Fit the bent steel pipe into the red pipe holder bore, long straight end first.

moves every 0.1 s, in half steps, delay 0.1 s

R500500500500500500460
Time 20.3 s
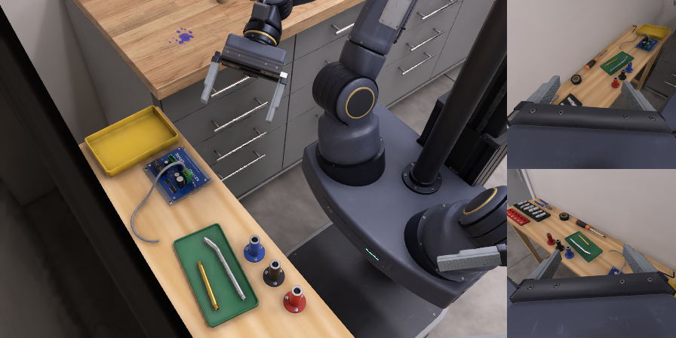C554 R498652392471541414404484525110e586608470 L565638301411545505519526595110e662606361

R498502494502498499460
R496506486506494500460
R494512470513488499500
R490520454519484499460
R484528442525480498460
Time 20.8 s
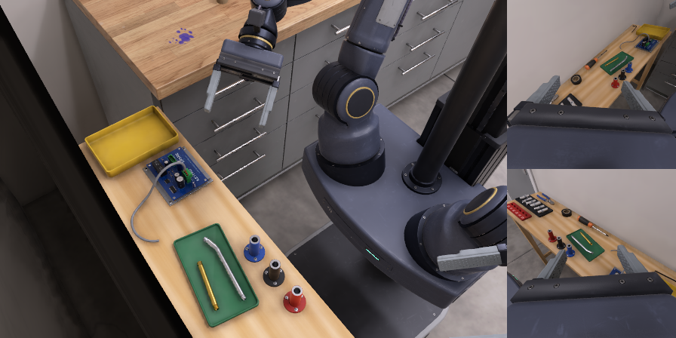C554 R497654388476547415403483518083e581605469 L565638301411545505519526595110e662606361

R481534434527476497460
R481538430527474497460
R481540430527474497472
R480542431529474497500
R481544434529476497500
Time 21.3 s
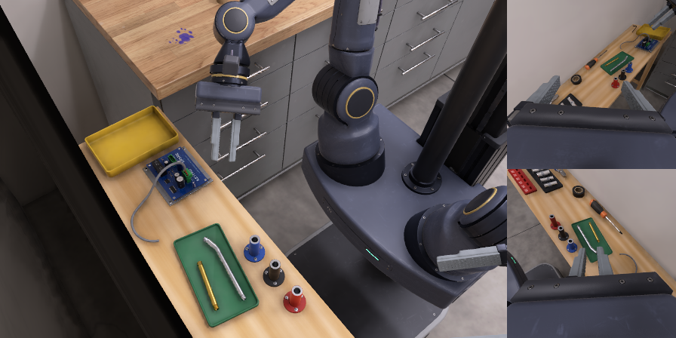C554 R492663370495567426402484492019e556597460 L565638301411545505519526595110e662606362

R485548439528476499500
R488550444528476499500
R490552450527476497500
R496554454527476497500
R501552465525476498500
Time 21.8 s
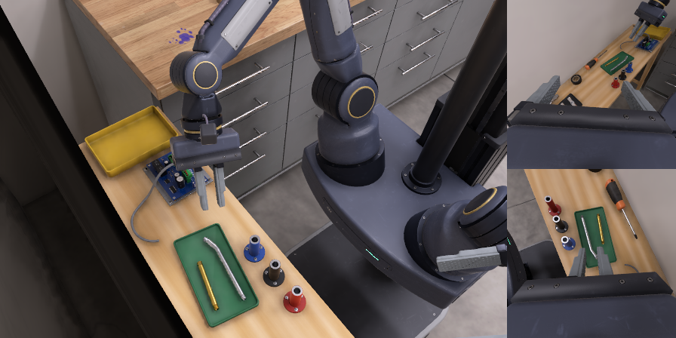C554 R489677355512583446406492467019e527597446 L565638301411545505519526595110e662606362

R504546474523480499500
R504536483517484499500
R505524491511490500500
R504512498506494500500 L501498502
hold
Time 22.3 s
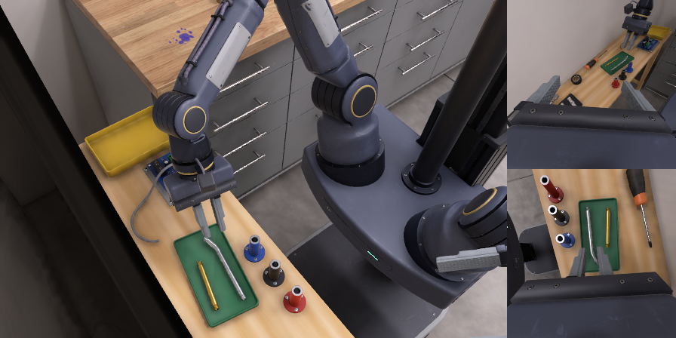C554 R489687350520591463412500453019e514601434 L565638300411545505519525595110e662606361

R503500501
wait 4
R501498502
hold
hold
R501500502
R504508498
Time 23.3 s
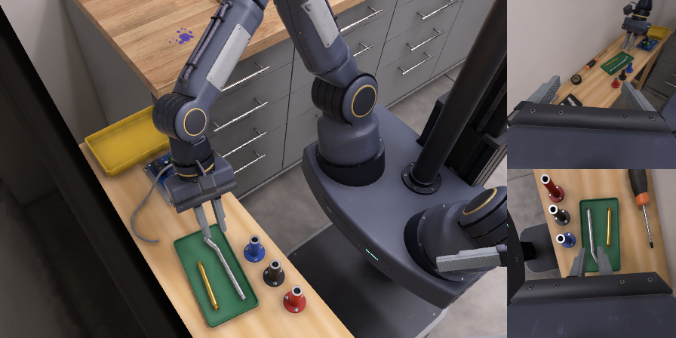C554 R489687350520591463412500452019e514601433 L565638300411545505519525595110e662606361

R506520493
R511538485
R515554479500498500500
R516562476
R516560476
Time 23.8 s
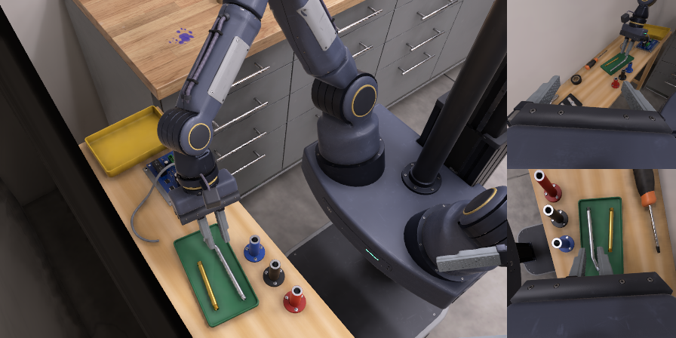C554 R491694347520591464412500452019e511603429 L565638300411545505519525595110e662606361

R512548482
R509532490
R506518493
R503510497
R502504499
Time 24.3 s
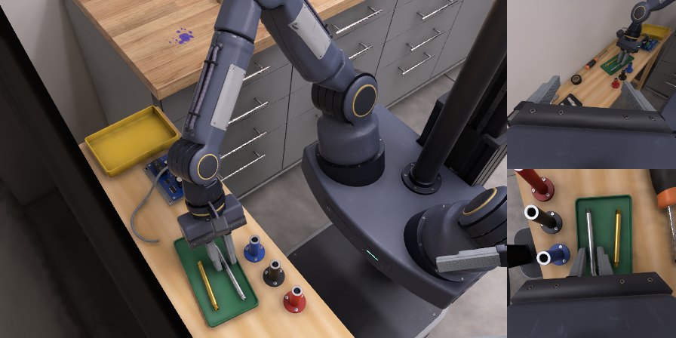C554 R494705342521591464413500452019e506607423 L565638300411545505519525595110e662606361

hold
hold
R501498502500500500481
hold
hold
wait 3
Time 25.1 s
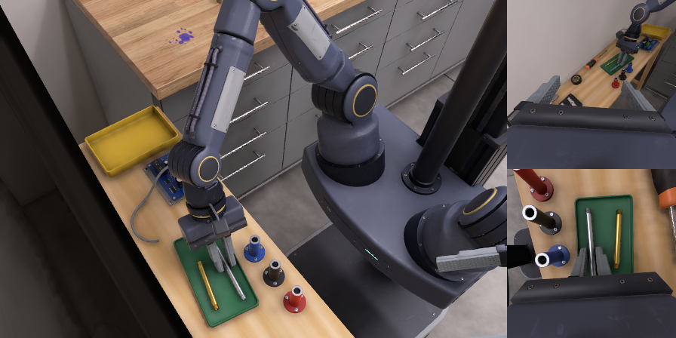C554 R494706342521591464413500452010e506607422 L565638300411545505519525595110e662606361

hold
hold
R501492502
R501478502501500502500
R502460499503494507500
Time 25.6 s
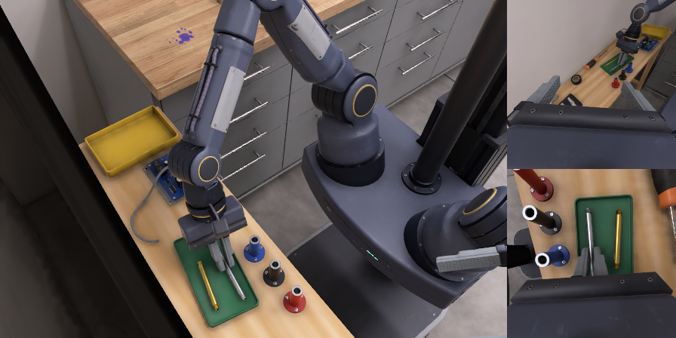C554 R494706342521591464413500452009e506607423 L565638300411545505519525595110e662606361

R503448501508488518500
R503442501511482526500
R504438500511480530500
R506438498511480530500
R512440497513480531500
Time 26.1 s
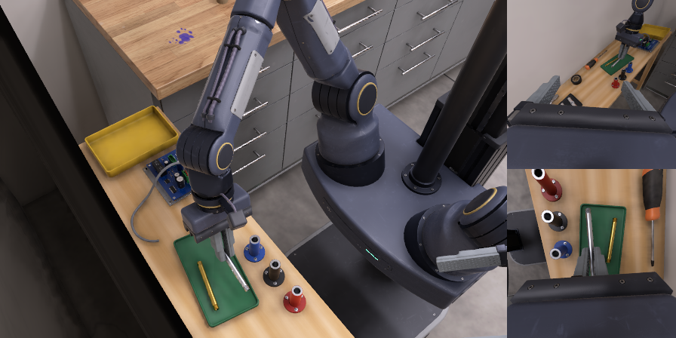C554 R494693342509595471419490442009e514601424 L565638300411545505519525595110e662606361

R515446494513478531500
R520448491513478531500
R526454489513478531500
R530458488513480531500
R531462487511480530500
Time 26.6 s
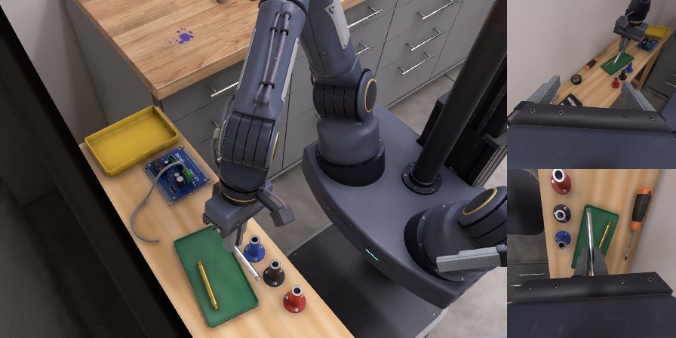C554 R498679340486597482437477426009e523597423 L565638300411545505519525595110e662606361

R532468484511480530500
R536472483513478531500
R540476481513478531500
R541480483513478531500e516498471
R541486483512480530500
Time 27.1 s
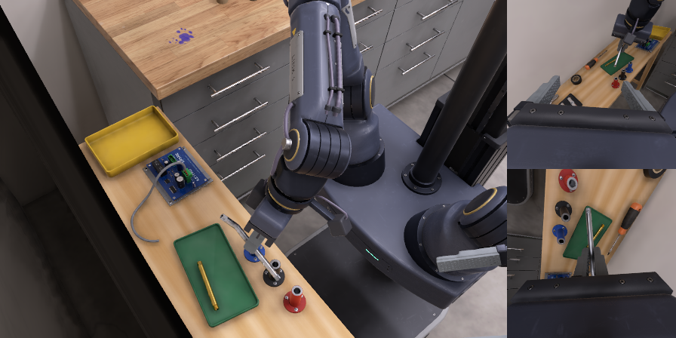C554 R507671335462592488459472413009e529595418 L565638300411545505519525595110e662606361

R538492482512480530500
R538496482511478532500
R538500482511478532500
R535502485511480530500
R533504486512480530500
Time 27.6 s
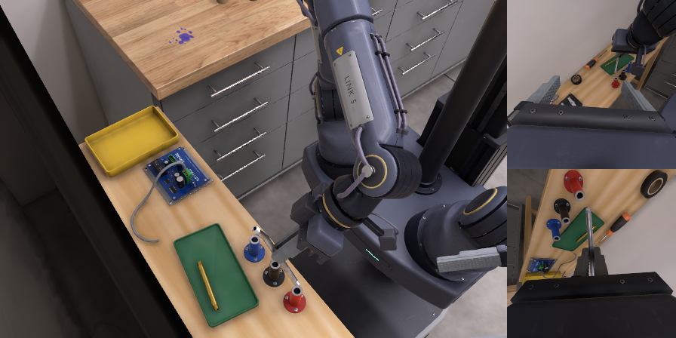C554 R517669330440579488485474405009e535596409 L565638300411545505519525595110e662606361

R530504488512480530500
R528504488513478531500
R522502491511478532500
R517502493511480532500
R511502495512480530500
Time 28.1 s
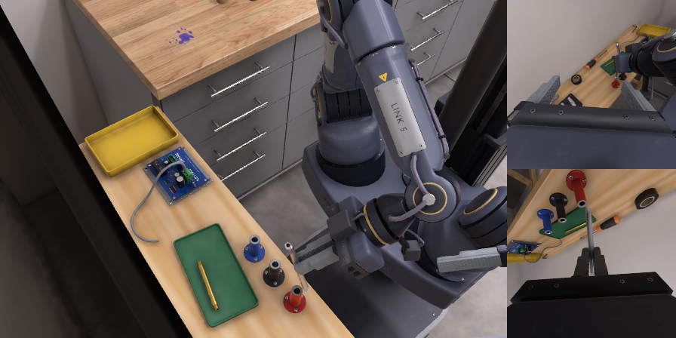C554 R525671327423562483509484402009e543597400 L565638300411545505519525595110e662606361

R508502499512480530500
R503500501511482526500
R501500502509486520500
R499500503505490513500
R499500503501494508500
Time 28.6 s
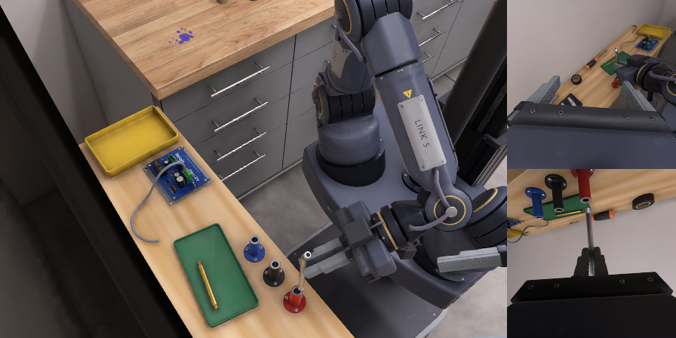C554 R526671326414544475527498404009e548598396 L565638300411545505519525595110e662606361

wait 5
R499498503
hold
hold
hold
R499504503
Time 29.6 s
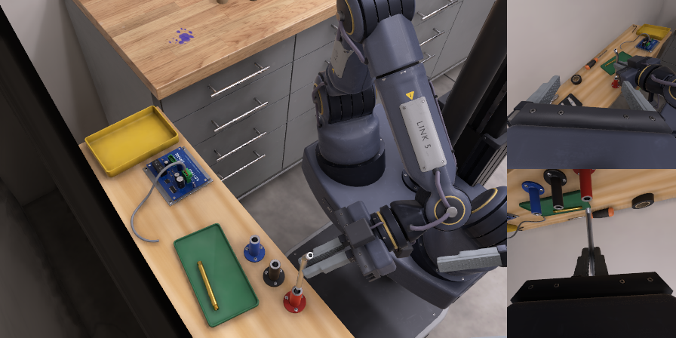C554 R526671326413542473530500404009e549598396 L565638300411545505519525595110e662606361

R499508503
R499514503
R499518503502500499500
R499520503
R499520503500500500500
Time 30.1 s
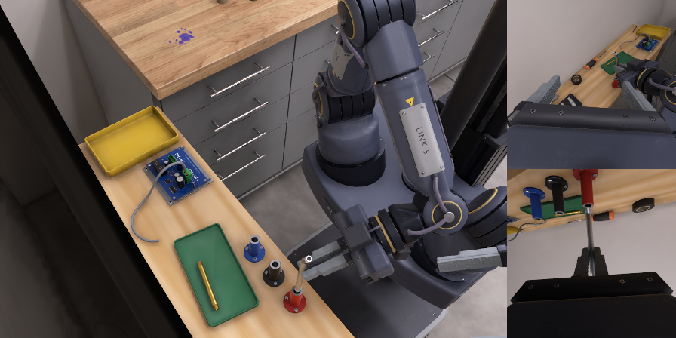C554 R526675326413542473530501404009e549599394 L565638300411545505519525595110e662606361

R499524503
R500532504
R500540504
R499542503
R499536503
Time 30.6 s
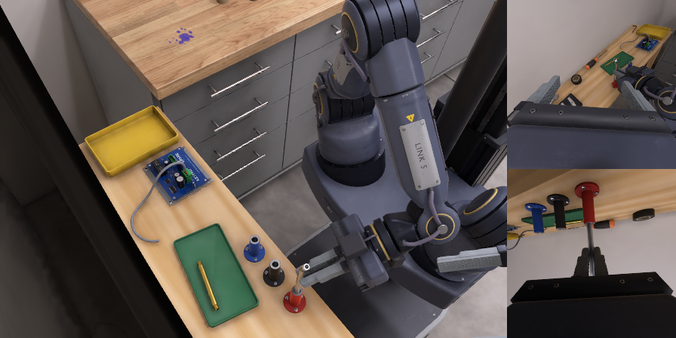C554 R526683326413542473530500405009e550601389 L565638300411545505519525595110e662606361

R499526503
R500516504
R500510504
R499504503
hold
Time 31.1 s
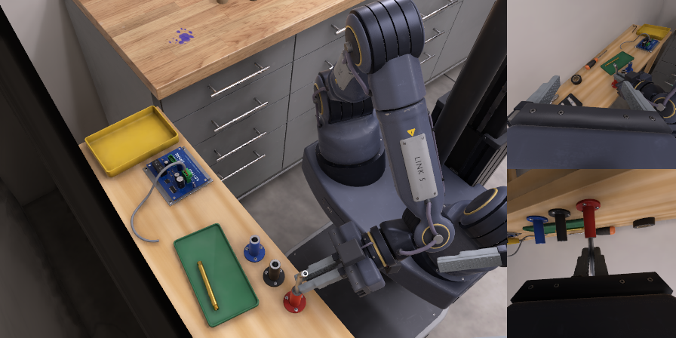C554 R526688326413541473530500405009e552603385 L565638300411545505519525595110e662606361

hold
R499504503502500499540
R499504503502500499540
R499504503502500499540
R499504503499500498540
R499498503499500498528
R499498503500500500500
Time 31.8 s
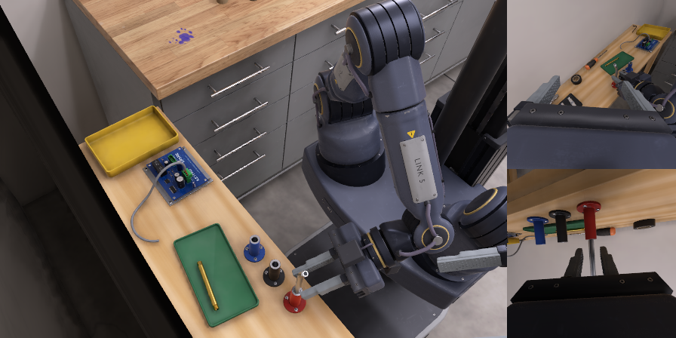C554 R526689326413542473530501405037e552604384 L565638300411545505519525595110e662606361

hold
hold
R506496504
R514490507
R531478511
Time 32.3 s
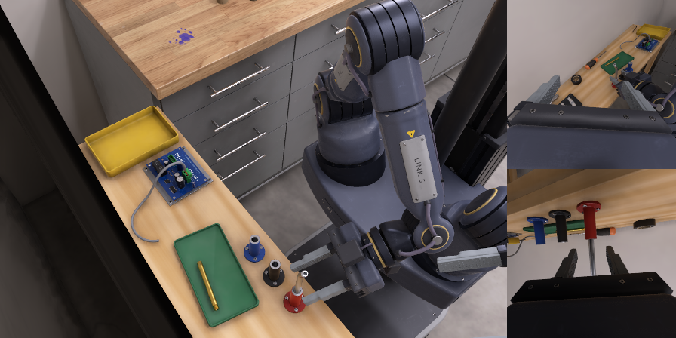C554 R526688326413542473530501405051e552603384 L565638300411545505519525595110e662606361

R546462517
R556444520
R558432519
R550430516
R536432513
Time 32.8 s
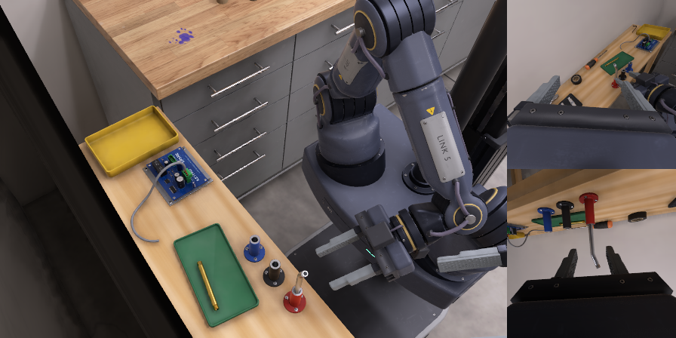C554 R538678330413542473530501405051e555599392 L565638300411545505519525595110e662606361

R519446509
R509460505e492494516
R503478503
hold
hold
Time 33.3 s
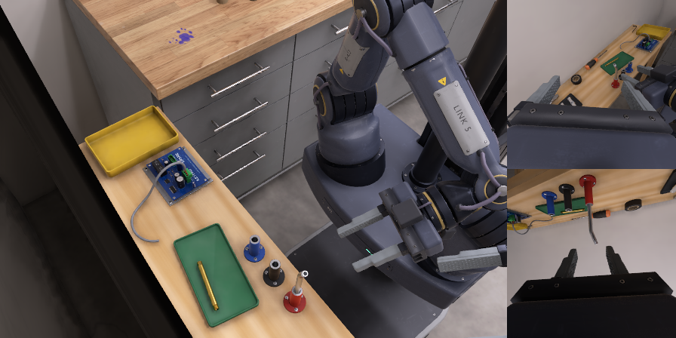C554 R543665331413542473530501405051e555597398 L565638300411545505519525595110e662606361

hold
hold
hold
hold
hold
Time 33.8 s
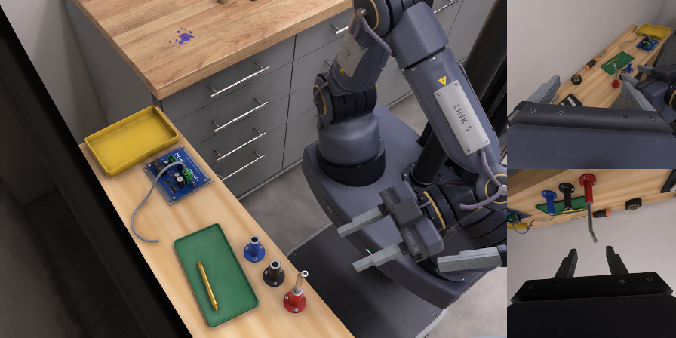C554 R543665331413542473530501405051e555597398 L565638300411545505519525595110e662606361

hold
R499498503
hold
hold
hold
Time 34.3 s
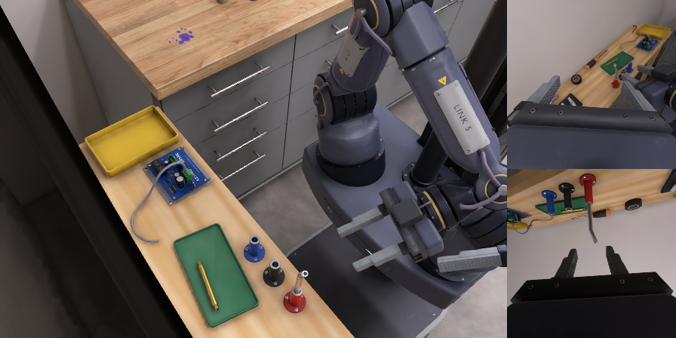C554 R543665331413542473530501405051e555597398 L565638300411545505519525595110e662606361

done
